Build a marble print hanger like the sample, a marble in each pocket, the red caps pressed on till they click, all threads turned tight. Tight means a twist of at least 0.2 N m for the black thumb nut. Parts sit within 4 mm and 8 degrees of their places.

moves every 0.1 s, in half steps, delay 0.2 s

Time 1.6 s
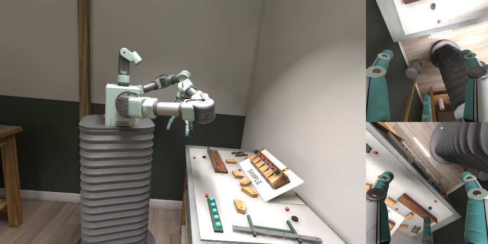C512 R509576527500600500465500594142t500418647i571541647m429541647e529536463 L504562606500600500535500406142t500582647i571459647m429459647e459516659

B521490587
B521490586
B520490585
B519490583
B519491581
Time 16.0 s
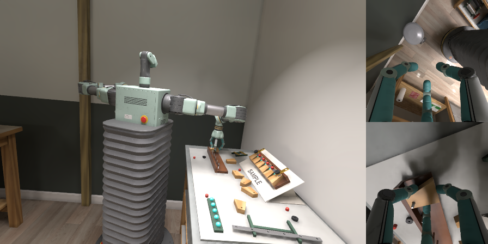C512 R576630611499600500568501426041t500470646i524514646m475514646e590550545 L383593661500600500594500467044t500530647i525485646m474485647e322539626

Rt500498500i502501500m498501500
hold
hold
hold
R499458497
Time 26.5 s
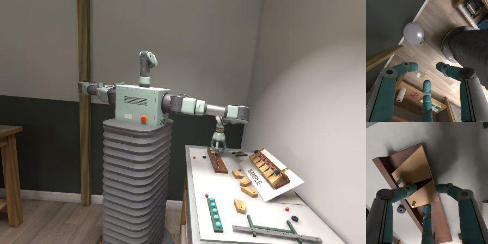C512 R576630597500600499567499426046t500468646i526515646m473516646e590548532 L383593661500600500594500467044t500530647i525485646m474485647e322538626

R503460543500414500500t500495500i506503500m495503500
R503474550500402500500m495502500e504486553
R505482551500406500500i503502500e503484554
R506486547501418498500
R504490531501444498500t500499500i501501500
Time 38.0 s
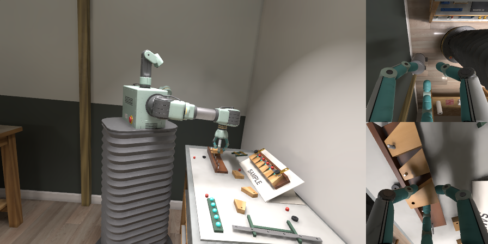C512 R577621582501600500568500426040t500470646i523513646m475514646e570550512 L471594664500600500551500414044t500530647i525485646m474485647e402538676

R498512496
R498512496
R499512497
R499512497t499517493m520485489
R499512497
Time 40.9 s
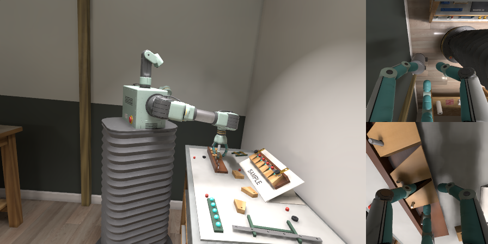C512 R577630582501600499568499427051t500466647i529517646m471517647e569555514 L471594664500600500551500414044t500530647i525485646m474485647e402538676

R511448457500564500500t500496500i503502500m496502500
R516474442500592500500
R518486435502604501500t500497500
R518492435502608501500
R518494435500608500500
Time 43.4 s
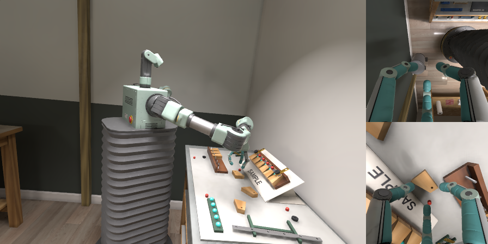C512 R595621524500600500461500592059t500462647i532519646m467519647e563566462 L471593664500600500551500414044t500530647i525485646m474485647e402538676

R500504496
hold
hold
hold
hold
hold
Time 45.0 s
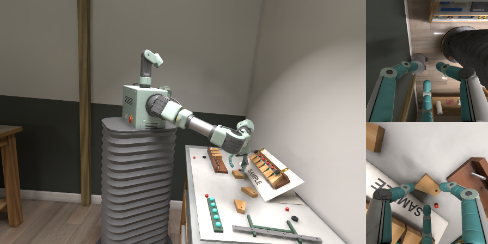C512 R596624523500600500472500596059t500462647i532519646m467519647e562569461 L471593664500600500551500414044t500530647i525485646m474485647e402538676

R498554496t500504500i497498500m504498500
R498534499t500505500i496498500m505497500
Rt500505500
Rt500505500i496498500m505497500
Rt500505500i496498500m505497500
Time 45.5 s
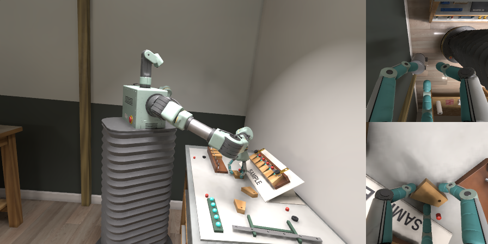C512 R596635523500600500472500596051t500467647i529517646m471517647e560574461 L471593664500600500551500414044t500530647i525485646m474485647e402538676

Rt500505500i497498500
Rt500501500i496498500m501500500
Rt500506498i493496498m508496497
Rt500511495i485491494m516491493
Rt500517493i480488490m522487489
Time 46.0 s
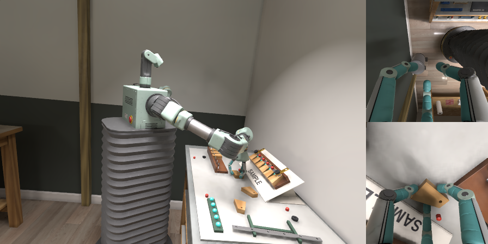C512 R596635523500600500472500596044t500471647i526516647m474515647e560574461 L471593664500600500551500414044t500530647i525485646m474485647e402538676

R498496499m521488490
R498488499
R498476499i480490492
R499464497
R497460498
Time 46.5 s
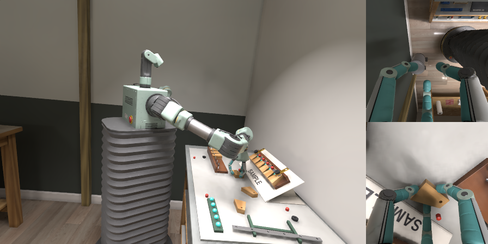C512 R596634523500600500472500596041t500472646i526514646m475514646e561573461 L471593664500600500551500414044t500530647i525485646m474485647e402538676

R498468499
hold
hold
hold
hold
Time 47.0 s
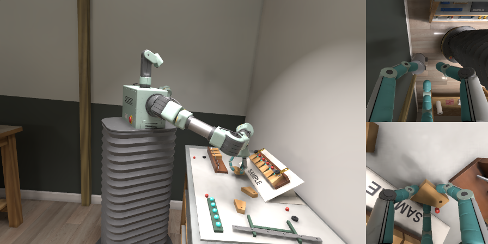C512 R596629523500600500472500596041t500472646i526514646m475514646e561571461 L471593664500600500551500414044t500530647i525485646m474485647e402538676

R488478518500474500500
R477458542500446500500t500514495i479491491
R466452571500418500500
R458460587498406499500
R453474598500398500500
R451480602500396500500
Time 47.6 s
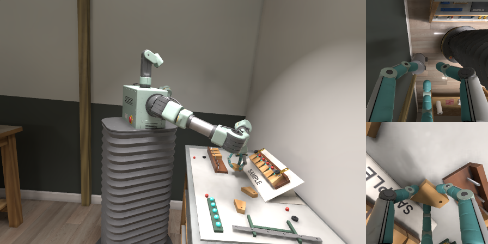C512 R593624528500600500450500587041t500472646i525515646m475514646e564568464 L471593663500600500551500414044t500530647i525485646m474485647e402538676

R451486602500396500500
R451486602500396500500
R452488600500400500500
R455490592499406502500
R465500573500428500500
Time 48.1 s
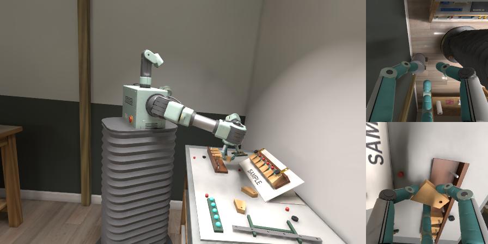C512 R583620550500600499404500530041t500473646i525515646m475514646e569563481 L471594664500600500551500414044t500530647i525485646m474485647e402538676

R475508550500454500500
R486510525500478500500
R493506510m521490491
R498502499
hold
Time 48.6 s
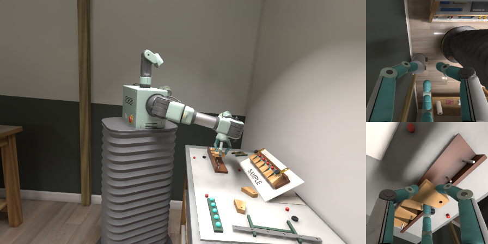C512 R576621565500600498402500482041t500473646i525515646m475514646e571561495 L471594664500600500551500414044t500530647i525485646m474485647e402538676

hold
hold
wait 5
R500498496
hold
hold
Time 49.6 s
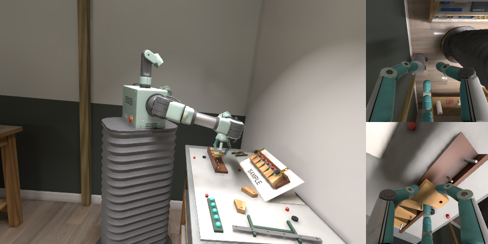C512 R577621565500600499402500481041t500473646i525515646m475514646e570561495 L471594664500600500551500414044t500530647i525485646m474485647e402538676

R498498499
R500498504502498501500
R502498508i478491491
R502498511
R502498511
R502502508
R501506503
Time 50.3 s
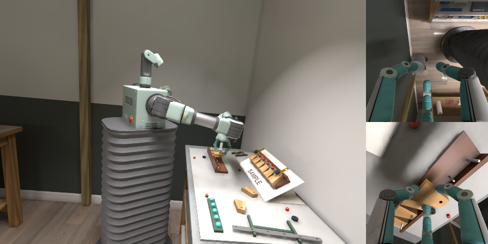C512 R577622566500600499402500480041t500473646i525515646m475514646e570562496 L471594664500600500551500414044t500530647i525485646m474485647e402538676

R499510497
R499512497
R499512497
R499512497
R499512497m522490490
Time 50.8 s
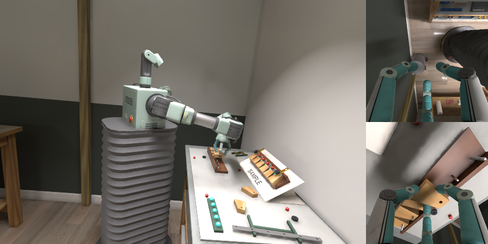C512 R577623567500600499402500480041t500473646i525515646m475514646e570562497 L471594664500600500551500414044t500530647i525485646m474485647e402538676

R499512497
R499512497
R499514497
R499514497
R499514497
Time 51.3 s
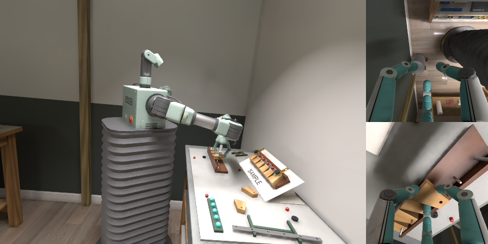C512 R577626567500600499402500480041t500473646i525516646m475515646e570564498 L471594664500600500551500414044t500530647i525485646m474485647e402538676

R499512497
R499512497
R499512497t500510496i483493493m517493493
Rt500503499i494498498m506497498
Rt500499500i501500500m499500500
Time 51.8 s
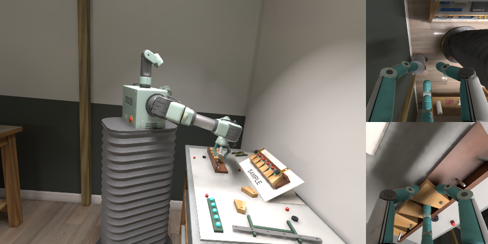C512 R577630567500600499402500480041t500473646i525516646m475515646e569567498 L471594664500600500551500414044t500530647i525485646m474485647e402538676

Rt500498500i502501500m498501500
Rt500497500i502501500m498501500
hold
hold
Rm498501500
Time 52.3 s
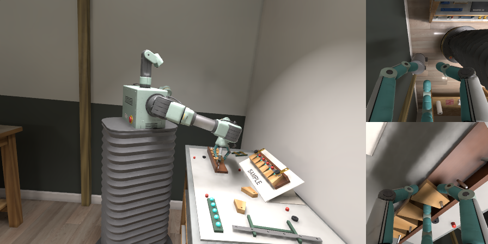C512 R577631567500600499402500480046t500471646i528517646m473516646e569567498 L471594664500600500551500414044t500530647i525485646m474485647e402538676

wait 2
R497464498m498501500
R499434490500494500500e509466494
R510424452500472500500t500499500e511454457
R521444404500444500500t500494500i504502500m497502500
R532468366500422500500
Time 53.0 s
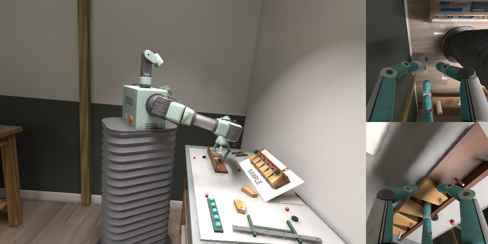C512 R577627567500600499402500479049t500469646i528517646m471517646e570565497 L471594664500600500551500414044t500530647i525485646m474485647e402538676

R536486349502410501500
R536494345502406501500
R536498345500404500500t500499500m499500500
R535498346500404500500
R535498346500404500500
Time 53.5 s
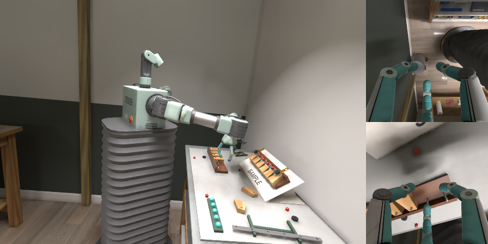C512 R583620543500600500425500434057t500464646i532519646m468519646e569556474 L471593663500600500551500414044t500530647i525485646m474485647e402539676

R535498346500404500500
R535498346500404500500
R536498349500406500500
R535500354500408500500
R529504366500416500500
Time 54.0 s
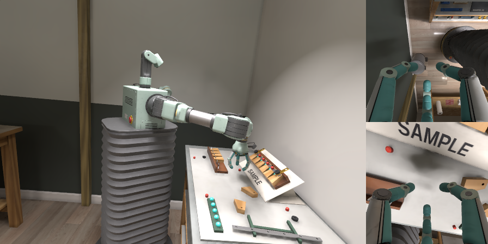C512 R592620508500600500492500400058t500463646i532519646m468519646e557548444 L471593664500600500551500414044t500530647i525485646m474485647e402539676

R527508384498426499500
R518516414498444499500
R514520442498462499500
R505518470500480500500
R501512487
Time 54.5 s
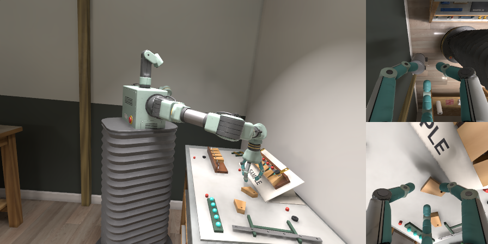C512 R598621484500600500541500409058t500463646i532519646m468519646e550547434 L471593663500600500551500414044t500530647i525485646m474485647e402539676

hold
hold
hold
hold
hold
R497498501
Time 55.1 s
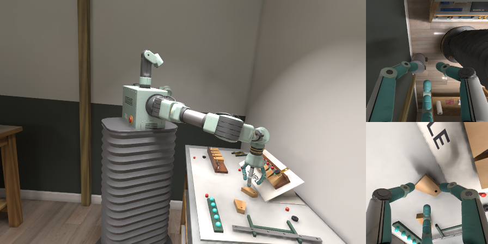C512 R599624480500600500549500413058t500463646i532519646m468519646e549548433 L471593663500600500551500414044t500530647i525485646m474485647e402539676

R496498502
hold
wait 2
R497524501
R494550501
R494562501
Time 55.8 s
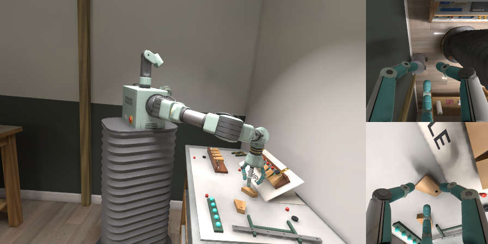C512 R599624481500600500549500413058t500463646i532519646m468519646e549548433 L471593663500600500551500414044t500530647i525485646m474485647e402539676

R497554501t500503500i497498500m503498500
R498532499i497497500m504498500
Rt500504500
Rt500504500i497498500m504498500
Rt500503501i497498501m504498501
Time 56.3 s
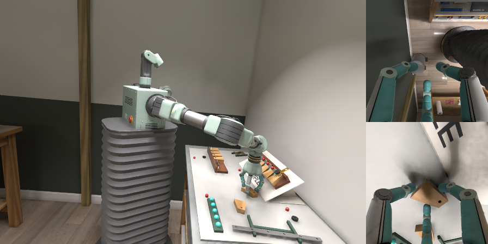C512 R599635481500600500549500413053t500465646i530517646m470517646e550551435 L471593663500600500551500414044t500530647i525485646m474485647e402539676

Rt500503501i496498501
Rt500504500i496498500m504498500
Rt500505500i499500500m501499500
Rt500503499i495498498m505497498
Rt500508497i487493495m513492495
Rt500514495i479488491m521488491
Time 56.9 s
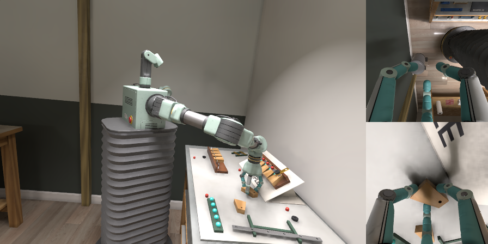C512 R598635481500600500549500413045t500470647i527515647m473515647e550551435 L471593663500600500551500414044t500530647i525485646m474485647e402539676

Rt500516494i478487490m523488490
R497496501i478488490m522489490
R497488501
R497476501
R498464499
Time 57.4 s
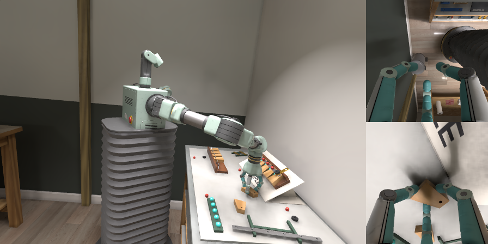C512 R598635481500600500549500413041t500472646i526514646m475514646e550551435 L471593663500600500551500414044t500530647i525485646m474485647e402539676

R498460499
R498468499
hold
hold
hold
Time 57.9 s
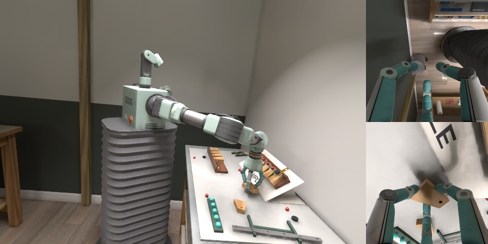C512 R598629481500600500549500413041t500472646i526514646m475514646e549549434 L471593663500600500551500414044t500530647i525485646m474485647e402539676

Ri477490490m522490490
hold
R493480510498514499500
R490448527498536499500
R480428561500564500500
R465430601500588500500
R454452634500604500500
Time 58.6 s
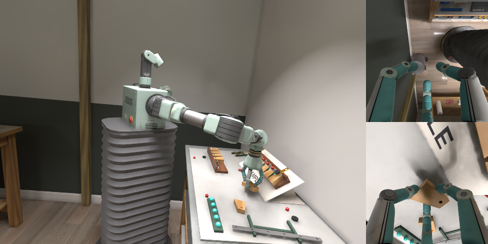C512 R598625483500600500539500408041t500473646i526514646m475514646e550548434 L471593663500600500551500414044t500530647i525485646m474485647e402539676

R449474653500610500500e559504581
R447490656500614500500e563514598
R446496658500614500500m523491490
R446498658501616498500
R445500659501616498500
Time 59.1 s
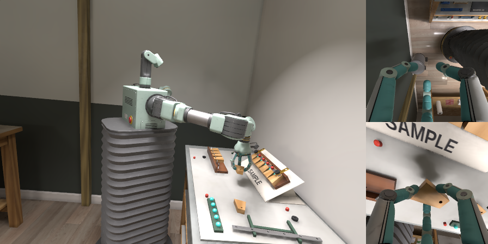C512 R589617512500600499466500406041t500473646i526514646m475514646e561549450 L471594664500600500551500414044t500530647i525485646m474485647e402538676

R448500654501612498500
R452502640501602498500
R461508615503584499500
R471518581502560501500
R480522549502536501500
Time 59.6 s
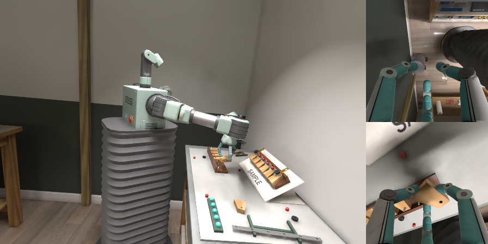C512 R579617541501600499412500452040t500473646i526514646m476514647e569555472 L471594664500600500551500414044t500530647i525485646m474485647e402538676

R490518522500518500500
R496510507
hold
Ri477491490
hold
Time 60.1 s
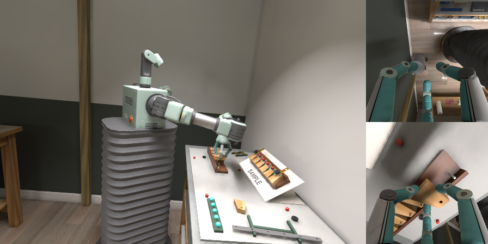C512 R575621553501600499402500479040t500473646i526514646m476514647e570561483 L471594664500600500551500414044t500530647i525485646m474485647e402538676

hold
hold
hold
R500498496
R502498494
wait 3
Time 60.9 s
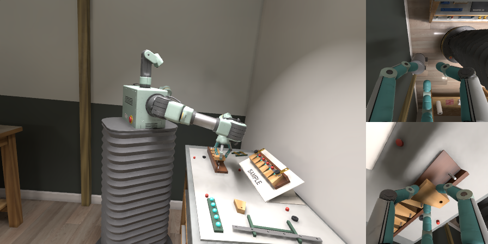C512 R575622552501600499402500479040t500473646i526515646m476514647e570561483 L471594664500600500551500414044t500530647i525485646m474485647e402538676

Rt500514494i477491490m523492490
hold
hold
R501496498
R504496500
R508496503
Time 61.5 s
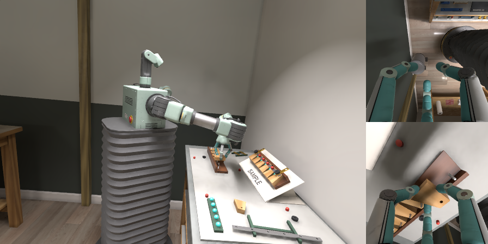C512 R575622552501600499402500479040t500474646i526515646m476515647e570561482 L471594664500600500551500414044t500530647i525485646m474485647e402538676

R509498504502500501500
R509504501
R503508499t500513495i476492490
R499512497
R498512496
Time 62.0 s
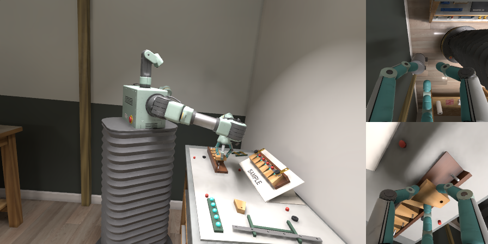C512 R577622553500600500402500479040t500474646i526515646m476515647e570561483 L471594664500600500551500414044t500530647i525485646m474485647e402538676

R499512497
R499512497
R498514499
R499514497
R498514496
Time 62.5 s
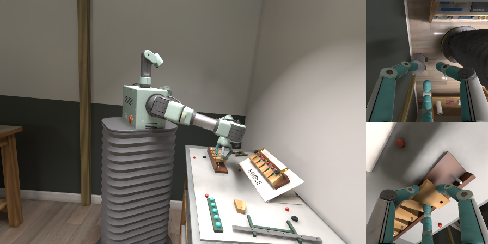C512 R577625553500600500402500479041t500474646i526516646m476515646e569563483 L471594664500600500551500414044t500530647i525485646m474485647e402538676

R499496497
hold
hold
hold
hold
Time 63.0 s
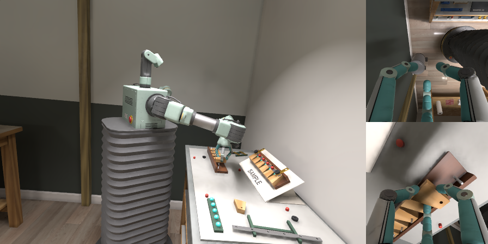C512 R577625553500600500402500479041t500474646i526515646m475515646e569563483 L471594664500600500551500414044t500530647i525485646m474485647e402538676

Rt500512495
R497490498
R497476498
R495468497
R488472492
R484482492
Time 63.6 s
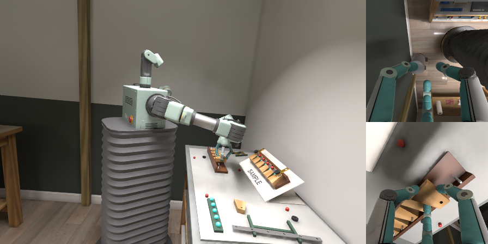C512 R577623553500600500402500479041t500474646i526516646m475515646e570562483 L471594664500600500551500414044t500530647i525485646m474485647e402538676

R487490491
hold
hold
hold
hold
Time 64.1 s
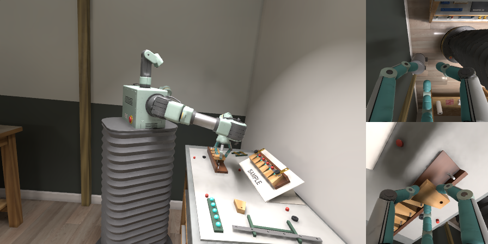C512 R575621552500600500402500479041t500474645i526516646m475515646e570560482 L471594664500600500551500414044t500530647i525485646m474485647e402538676

Rt500511496i476492490m524492489
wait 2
R501498498
R504498500501500498500
R509498504
R512498503499502497500
R511500502
R507504500
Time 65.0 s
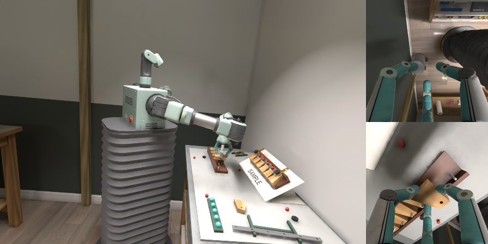C512 R576621553501600500402501479041t500474646i526516646m475516646e570560482 L471594664500600500551500414044t500530647i525485646m474485647e402538676

R501508498
R498512499
R498512499
R498512499
R499512497
